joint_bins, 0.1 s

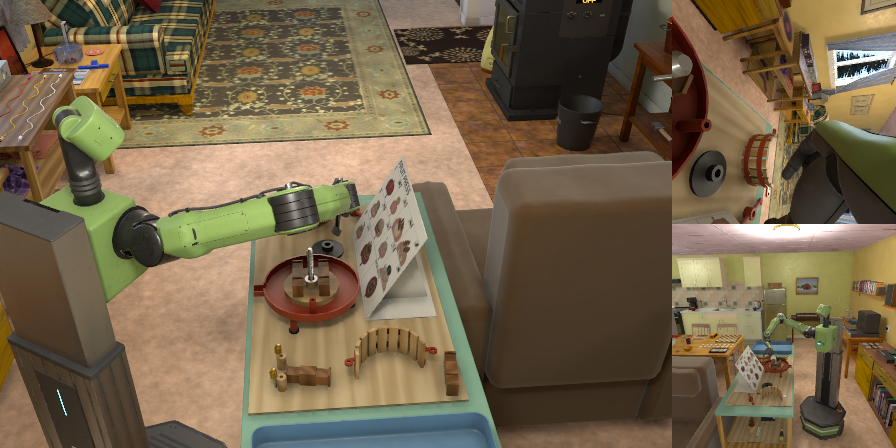R joints -23 116 101 29 36, 546 -356 238, 70 -3 -71, 6 100 1, 29, tips 14 16 124, 15 77 125, 6 44 74, -10 40 66. Torso joints 639. Base. Camera -851 -1123 1292, 72 40 -57, 47 -88 -1

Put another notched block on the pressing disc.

131 123 126 118 127 77 128 128 128 128 128 128 128 128 128 128 128 128 128 128 128 128
